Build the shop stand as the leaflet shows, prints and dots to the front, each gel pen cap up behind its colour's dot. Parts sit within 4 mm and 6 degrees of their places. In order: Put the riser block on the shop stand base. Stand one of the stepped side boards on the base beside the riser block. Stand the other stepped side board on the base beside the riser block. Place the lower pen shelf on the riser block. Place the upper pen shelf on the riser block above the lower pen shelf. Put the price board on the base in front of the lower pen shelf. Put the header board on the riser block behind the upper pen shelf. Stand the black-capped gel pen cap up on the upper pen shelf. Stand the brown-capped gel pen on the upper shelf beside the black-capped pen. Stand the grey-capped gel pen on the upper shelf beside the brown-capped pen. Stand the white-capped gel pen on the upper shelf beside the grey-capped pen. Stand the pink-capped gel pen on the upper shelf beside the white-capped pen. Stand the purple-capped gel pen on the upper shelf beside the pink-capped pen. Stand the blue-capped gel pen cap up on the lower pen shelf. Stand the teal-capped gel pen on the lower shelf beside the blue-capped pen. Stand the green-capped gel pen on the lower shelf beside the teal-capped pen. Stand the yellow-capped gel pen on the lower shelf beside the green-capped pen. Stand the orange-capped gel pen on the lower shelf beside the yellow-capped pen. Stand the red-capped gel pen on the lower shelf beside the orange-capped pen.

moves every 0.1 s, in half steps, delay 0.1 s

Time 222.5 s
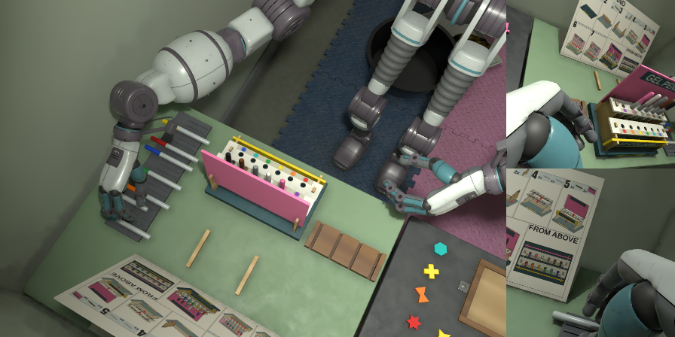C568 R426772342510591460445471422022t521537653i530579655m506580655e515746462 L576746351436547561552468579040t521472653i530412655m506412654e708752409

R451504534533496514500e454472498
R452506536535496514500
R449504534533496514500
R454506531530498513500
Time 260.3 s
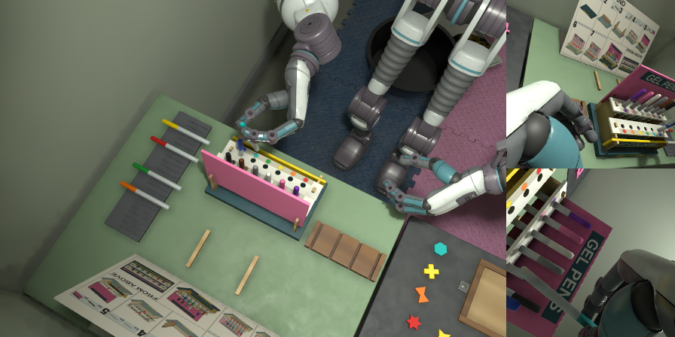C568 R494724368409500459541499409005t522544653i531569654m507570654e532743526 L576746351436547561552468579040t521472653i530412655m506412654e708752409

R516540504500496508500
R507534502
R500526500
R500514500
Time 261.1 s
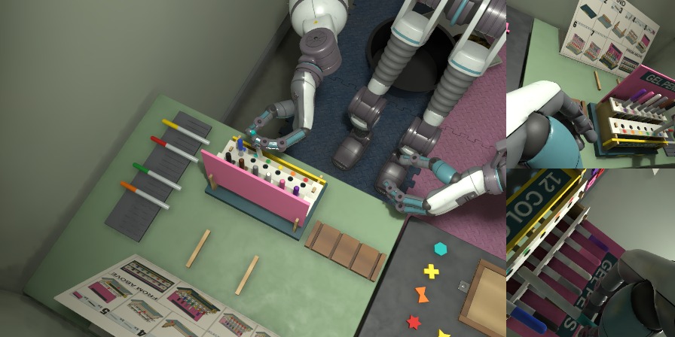C568 R498734369410494457543503410005t522544653i531569654m507570654e545746529 L576746351436547561552468579040t521472653i530412655m506412654e708752409

hold
R500500500499500502500
R498500499497500505500
R498500499494500510500
R496500499493502514500
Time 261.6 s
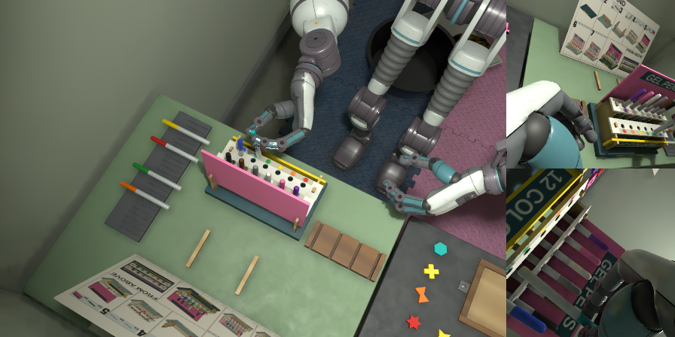C568 R498734369410491457543502410005t522544653i531569654m507570654e547746529 L576746351436547561552468579040t521472653i530412655m506412654e708752409

R498502499491502515500
R498500499493500512500e580520483
R498502501496500509500
R498500501498500507500
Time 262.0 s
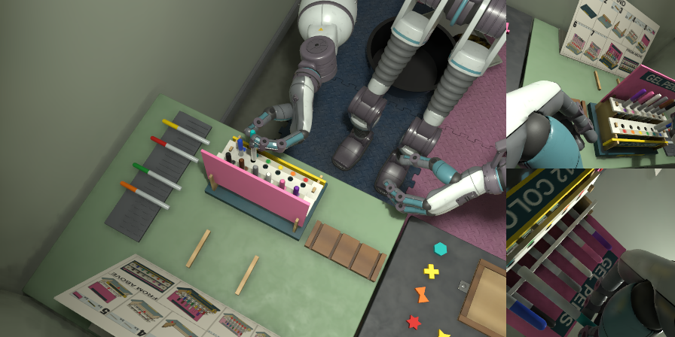C568 R497733369411481458543502410005t522544653i531569654m507570654e562750526 L576746351436547561552468579040t521472653i530412655m506412654e708752409

hold
hold
R500500500
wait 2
R500506500501500498500
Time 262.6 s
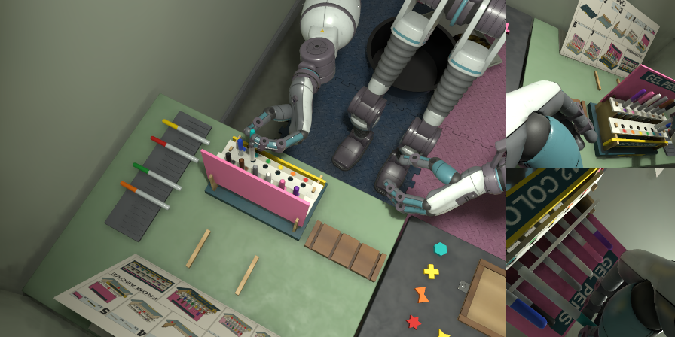C568 R497734369412479458543502410005t522544653i531569654m507570654e568752524 L576746351436547561552468579040t521472653i530412655m506412654e708752409

R500512500503500497500
R500514500
R498512501502500499500
R500510500
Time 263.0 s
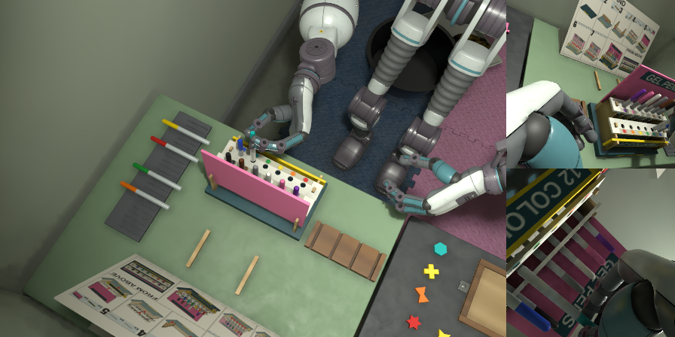C568 R497735369412481458543503410005t522544653i531569654m507570654e565751525 L576746351436547561552468579040t521472653i530412655m506412654e708752409

R500510500
R500510500
R500508500
hold
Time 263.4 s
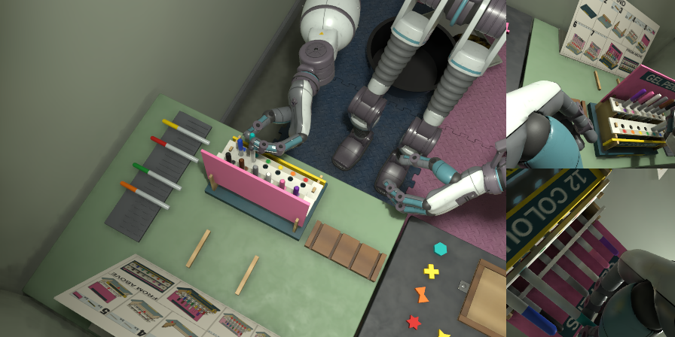C568 R497738369411481457543503410005t522544653i531569654m507570654e568752524 L576746351436547561552468579040t521472653i530412655m506412654e708752409

hold
hold
Re481496507
Re468494511
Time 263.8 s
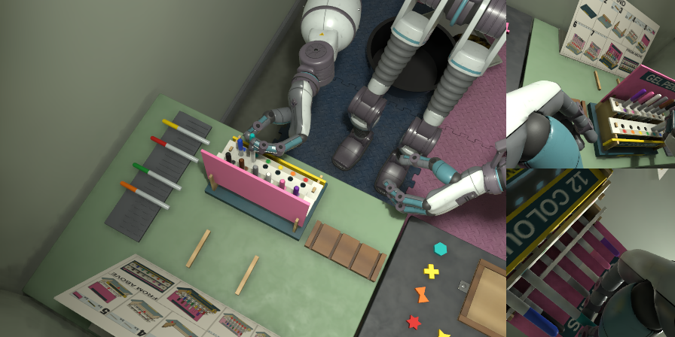C568 R497738369411481458543503410005t522544653i531569654m507570654e569752524 L576746351436547561552468579040t521472653i530412655m506412654e708752409

Re462492512
Re462492512
R500506500
R502520499
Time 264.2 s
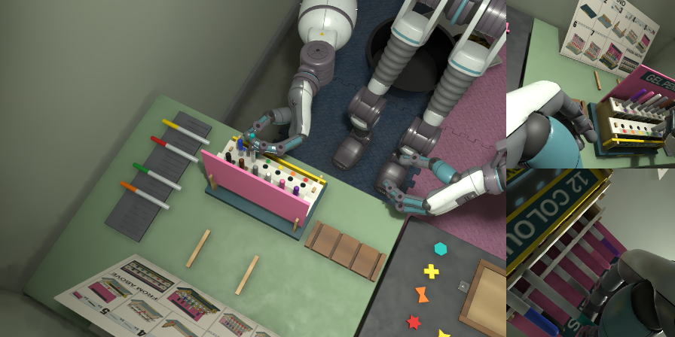C568 R497738369411481458543503410005t522544653i531569654m507570654e563750526 L576746351436547561552468579040t521472653i530412655m506412654e708752409

R502532499e539508492
R502540499e516502498
R498544501e487496506
R496544501
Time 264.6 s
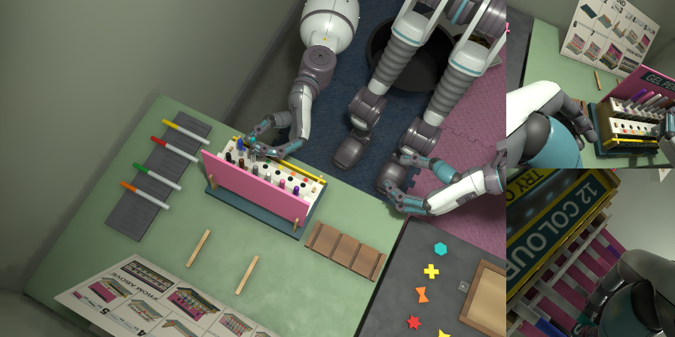C568 R498743369411481458543503410005t522544653i531569654m507570654e567751525 L576746351436547561552468579040t521472653i530412655m506412654e708752409

R498536501
R500526500
R502514499
hold
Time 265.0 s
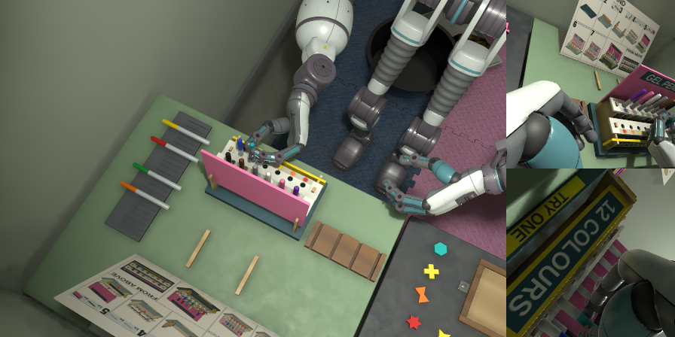C568 R497751369412481457543503410005t522544653i531569654m507570654e560750527 L576746351436547561552468579040t521472653i530412655m506412654e708752409

hold
hold
R500502500t502514496i499490497m500495498
Rt500503499i500498499m500499499
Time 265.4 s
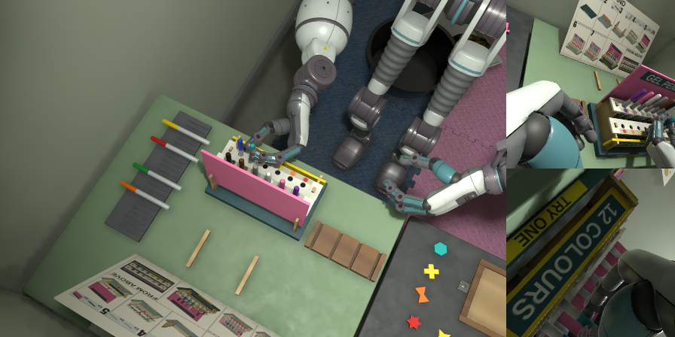C568 R497751369412481457543503410005t522544653i531569654m507570654e560750527 L576746351436547561552468579040t521472653i530412655m506412654e708752409

Rt500499500i500501500m500501500
hold
Ri500501500m500501500
Rt500499500m500501500
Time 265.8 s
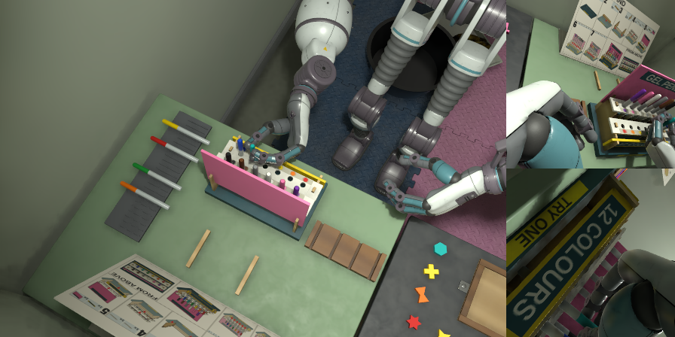C568 R497752369412481457543503410009t522542653i531571654m506571654e559750527 L576746351436547561552468579040t521472653i530412655m506412654e708752409

Rt500497500i500503500m500504500
Rt500494500i500507500m500507500
Rt499495500
R502500501t499498500i499504500
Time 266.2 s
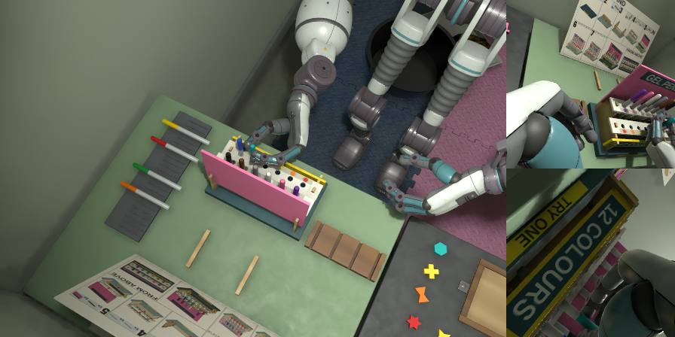C568 R497752369412481457543503410016t522539653i531575654m506576654e559750527 L576746351436547561552468579040t521472653i530412655m506412654e708752409

R512500505
R523498510m499500500
R533494516499500496500
R534488520498502494500
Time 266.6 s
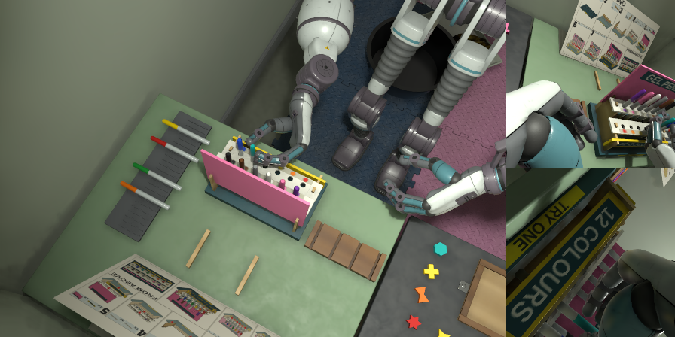C568 R499752370412481457543503410022t521536653i530579654m506579654e561749528 L576746351436547561552468579040t521472653i530412655m506412654e708752409

R521480515497504488500
R502466506495506483500e571510485
R487458499494508479500e523508484
R480456495494508477500
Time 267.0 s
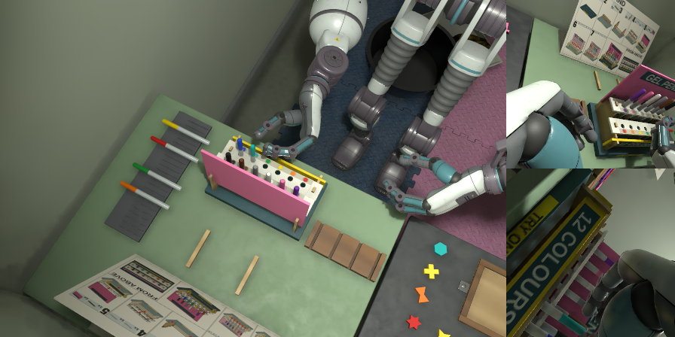C568 R504748373409487460541498409022t521537653i530579654m505579654e573750529 L576746351436547561552468579040t521472653i530412655m506412654e708752409

R476454494493508473500
R470446496491510467500
R469438494492512463500
R469434494492512461500
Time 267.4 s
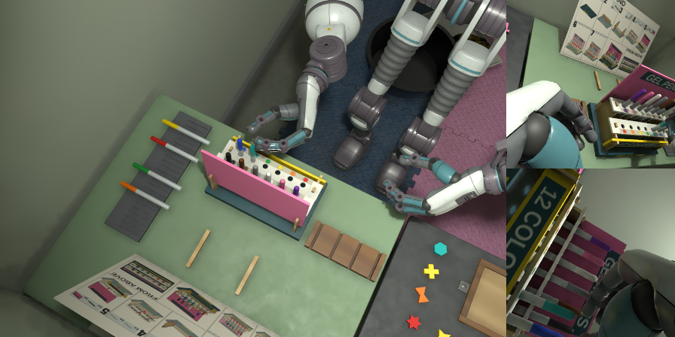C568 R499739372406503466533486407022t521537653i530579654m505579654e561750527 L576746351436547561552468579040t521472653i530412655m506412654e708752409

R469436492492512461500
R463438493492512461500
R460440490492512461500
R460444488492512461500
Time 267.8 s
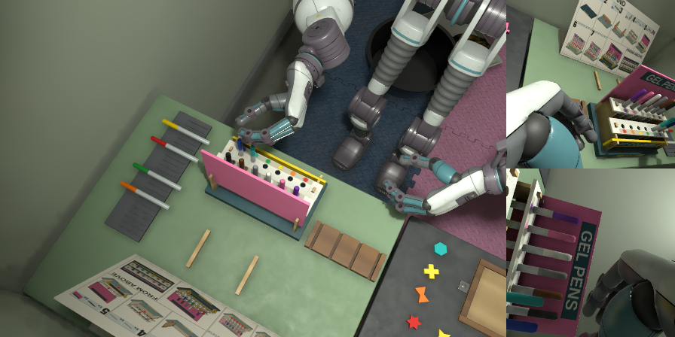C568 R493728371407523472522475406022t521537653i530579654m505579654e546750520 L576746351436547561552468579040t521472653i530412655m506412654e708752409

R459448484492510461500
R456452481492510461500
R451458478492508461500
R445466473492506461500
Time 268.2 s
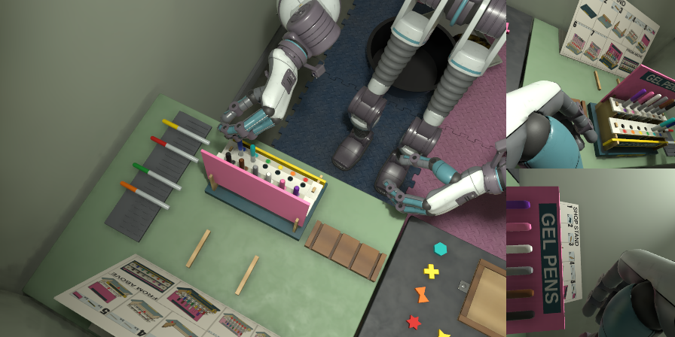C568 R484717369416549477504464407022t521537653i530579654m505579654e535751506 L576746351436547561552468579040t521472653i530412655m506412654e708752409

R440476468492504461500
R436486461494504460500
R433500458493502458500
R433514458491502459500
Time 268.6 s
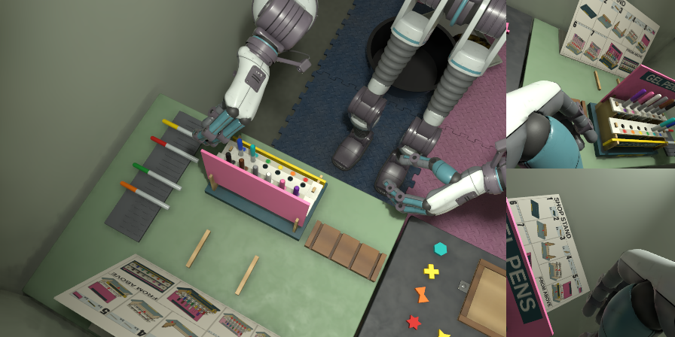C568 R473713362432569476490459409022t521537653i530579654m505579654e524750491 L576746351436547561552468579040t521472653i530412655m506412654e708752409

R434532462491502459500
R436554469492502461500
R440574477490502461500
R451596486489504466500e525514502
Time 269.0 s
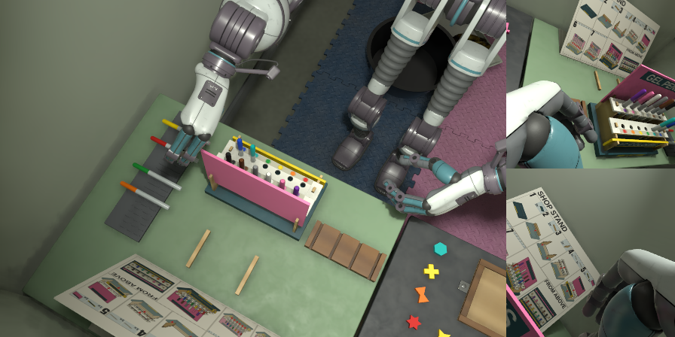C568 R460720354454584473477459412022t521537653i530579654m505579654e518748481 L576746351436547561552468579040t521472653i530412655m506412654e708752409

R460606496488504470500e536518509
R468616502489506474500
R473614507489506476500
R479612506491504475500
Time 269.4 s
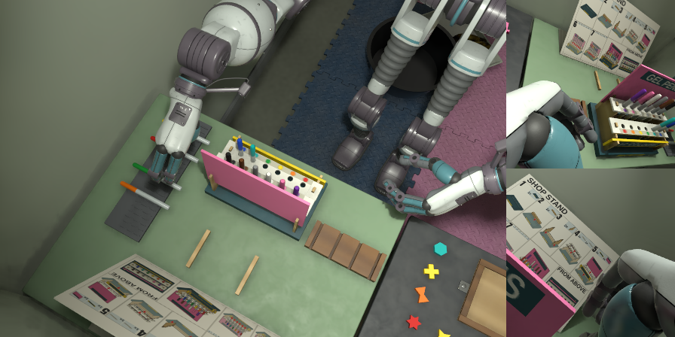C568 R452741352473590467466459416022t521537653i530579654m505579654e524751483 L576746351436547561552468579040t521472653i530412655m506412654e708752409

R483600505492504477500
R488582503494506477500
R498568501494506477500
R503556497494504477500
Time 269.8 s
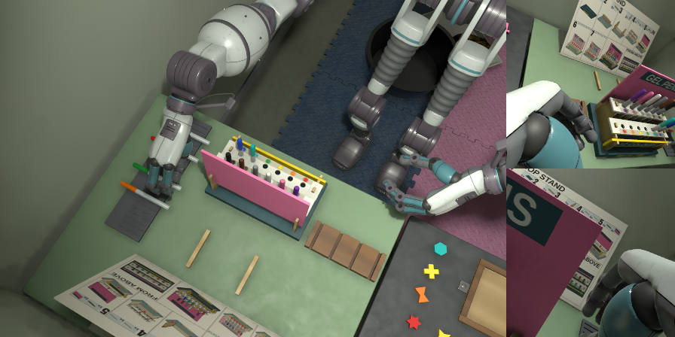C568 R449761353488592463456461419022t521537653i530579654m505579654e528753485 L576746351436547561552468579040t521472653i530412655m506412654e708752409

R507548494496504478500e517508487
R507536494497504482500
R507524494496504486500
R502512499
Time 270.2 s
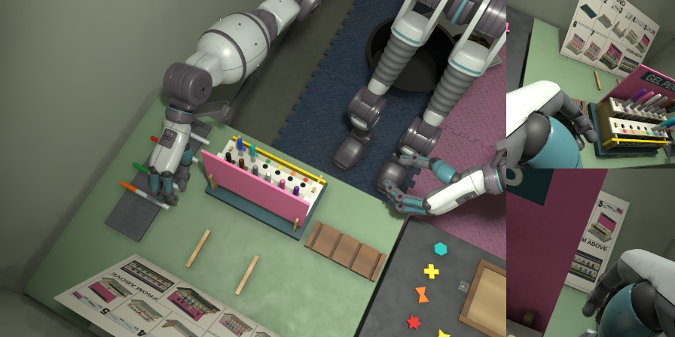C568 R451771352501591460448466422022t521537653i530579654m505579654e531754483 L576746351436547561552468579040t521472653i530412655m506412654e708752409

R502504499499500498500
hold
R500500500
hold
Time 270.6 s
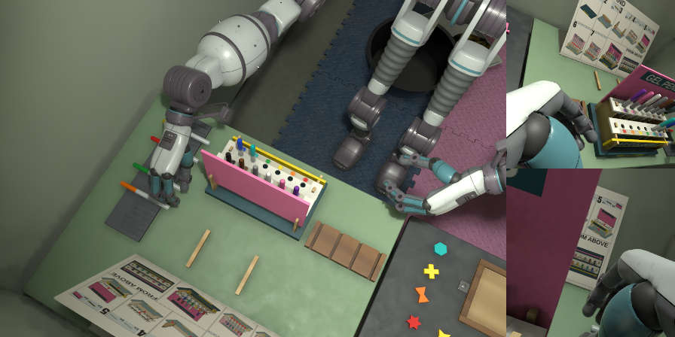C568 R451772352503591459447467422022t521537653i530579654m505579654e531754483 L576746351436547561552468579040t521472653i530412655m506412654e708752409

hold
R502510499
R504518499
R502524499
R494518502
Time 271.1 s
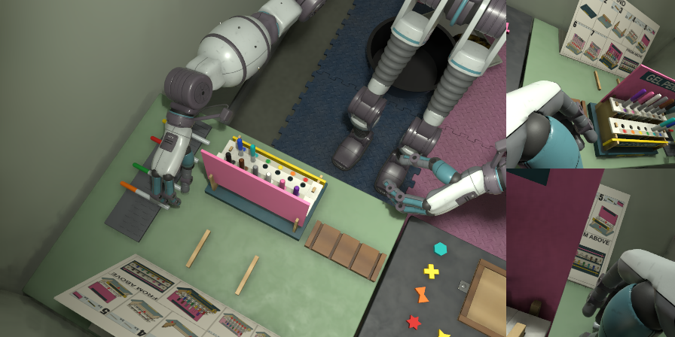C568 R452774352503591459447467422022t521537653i530579654m505579654e532754483 L576746351436547561552468579040t521472653i530412655m506412654e708752409

R480512510
R469504516
R462500522
R462500522
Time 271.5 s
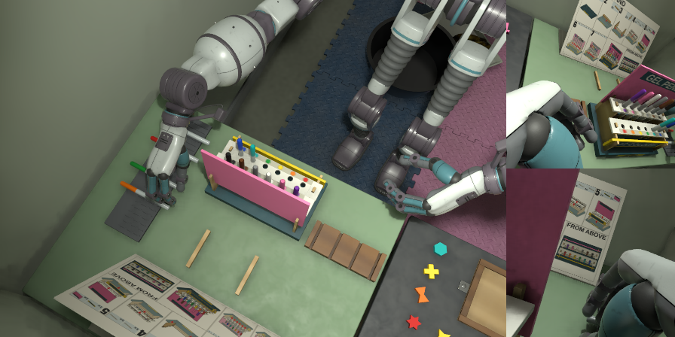C568 R449777353503591459447467422022t521537653i530579654m505579654e530754484 L576746351436547561552468579040t521472653i530412655m506412654e708752409

R466500519
R473500515
R482498509
R491492505
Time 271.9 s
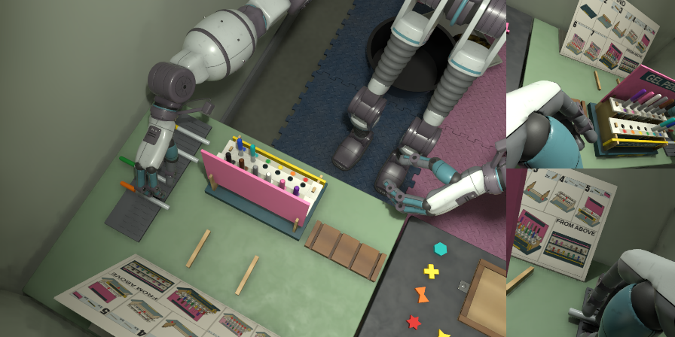C568 R441777357503591459447467422022t521537653i530579654m505579654e525751486 L576746351436547561552468579040t521472653i530412655m506412654e708752409

R491482506502500501500
R484472510505500503500
R472476518511500503500e473486499
R462488527519498503500e462480498
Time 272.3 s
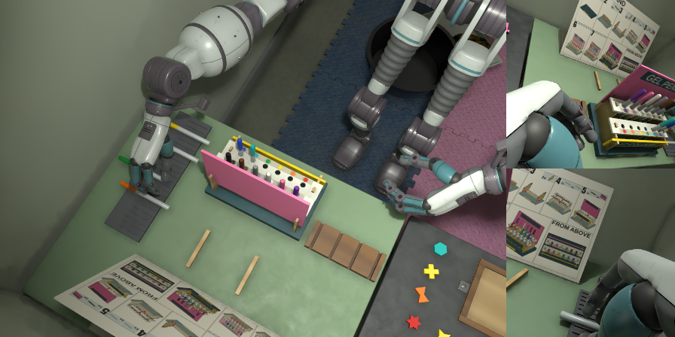C568 R439773359502592461447468422022t521537653i530579654m505579654e523750487 L576746351436547561552468579040t521472653i530412655m506412654e708752409

R449502534528498505500
R440506541535498507500
R437508544537498509500
R439506543536498509500
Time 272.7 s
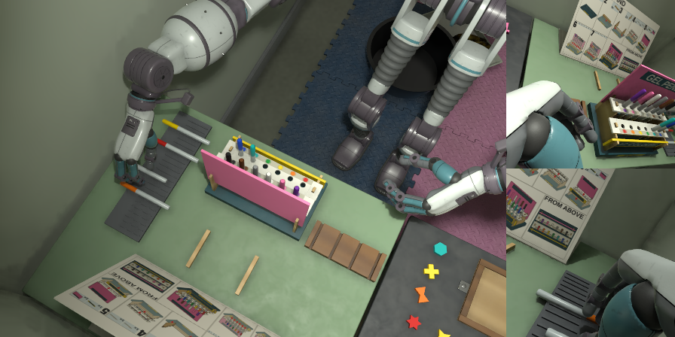C568 R428773367499598480449482416022t521537653i530579654m505579654e513745487 L576746351436547561552468579040t521472653i530412655m506412654e708752409

R448508537531498508500
R458512530526498505500
R472518518518498504500
R482524511511500501500
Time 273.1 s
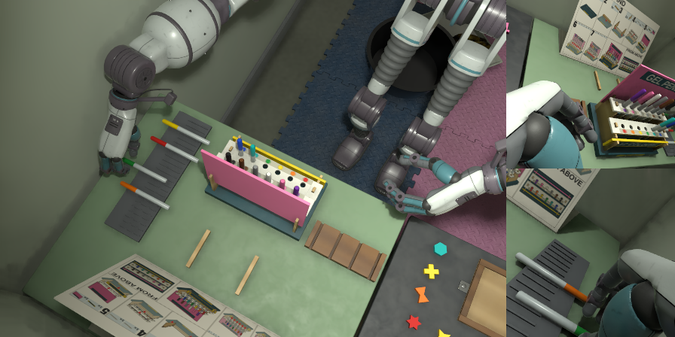C568 R418776375494600500451497413022t521537653i530579654m505579654e503738486 L576746351436547561552468579040t521472653i530412655m506412654e708752409

R493528506504500501500
R499524502
R500518500
hold
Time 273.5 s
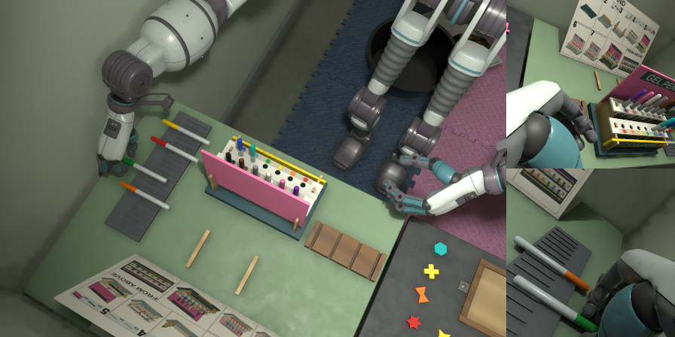C568 R416781377494600503451500413022t521537653i530579654m505579654e502738486 L576746351436547561552468579040t521472653i530412655m506412654e708752409

R499498498
hold
hold
Rt500503500i500497500m500497500
Rt500505500i500496500m500495500
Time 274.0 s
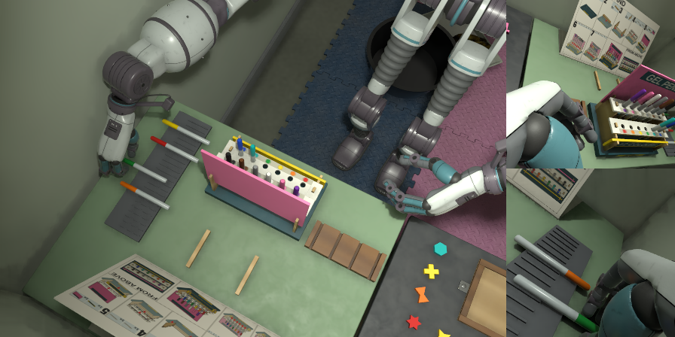C568 R416781376494600503451500413022t521537653i530579654m505579654e502738486 L576746351436547561552468579040t521472653i530412655m506412654e708752409

R500500500501498502500i500496500m500495500
Rt500504500i500495500m500495500
R500500500500500500500t500504500i500495500m500495500
Rt500504500i500495500m500495500
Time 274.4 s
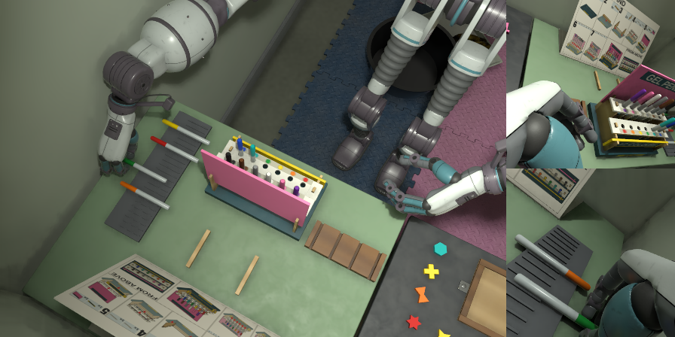C568 R416781376493600503452499412012t521542653i530574655m505573654e502738486 L576746351436547561552468579040t521472653i530412655m506412654e708752409

Rt500501500i500499500m500499500
Rt501509497i500495498m501498498
Rt502518494i500490496m501495497
R500498500t502523491i500486494m501493496
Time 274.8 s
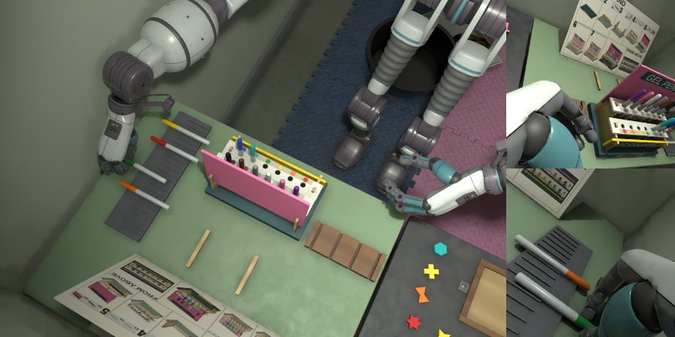C568 R416781376493600503451500413009t521542654i530572655m505571655e502738486 L576746351436547561552468579040t521472653i530412655m506412654e708752409

R500488500
R500478500t502522492i499485494m500491496
R502464499501498502500
R507458502502498506500
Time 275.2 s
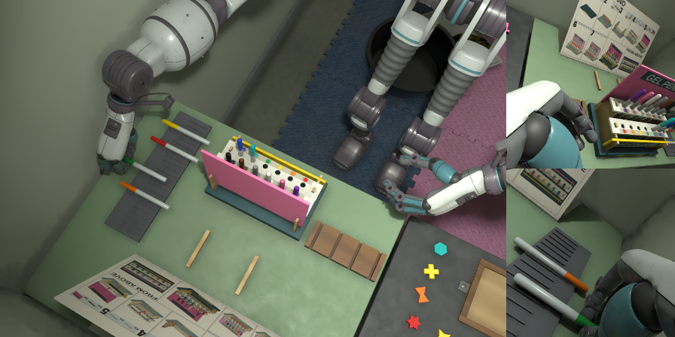C568 R416779376493600503451499413006t522544653i530571654m506571654e502737486 L576746351436547561552468579040t521472653i530412655m506412654e708752409

R519452507500494515500
R528454513499490521500
R540452516499486529500e522508552
R546448517500486533500
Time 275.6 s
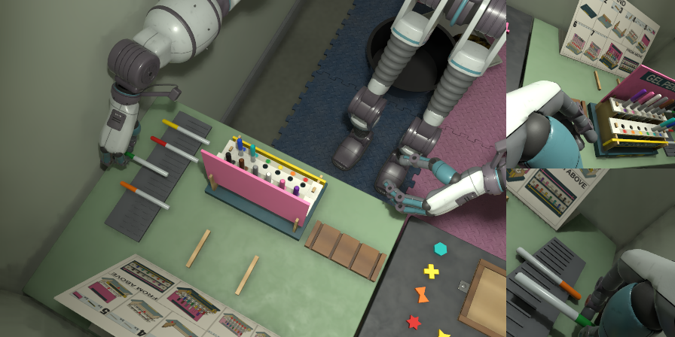C568 R418771377486599503454496411006t522544653i530571654m506571654e502737491 L576746351436547561552468579040t521472653i530412655m506412654e708752409

R550450518502484537500
R548448518500484537500
R549448520500484537500
R549448522500484537500
